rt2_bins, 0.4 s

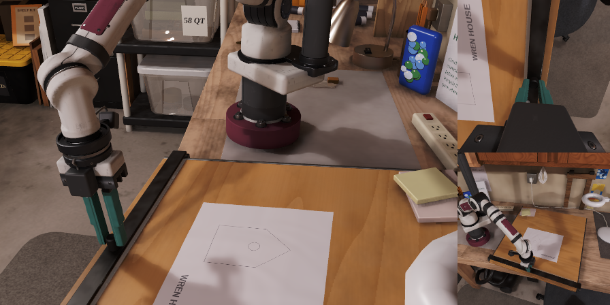R 465 186 61, -6 8 -99, 60 -79 -10, 18. Camera 665 722 534, -53 -67 -52, -79 62 0

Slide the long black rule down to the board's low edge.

0 117 141 129 127 127 128 255
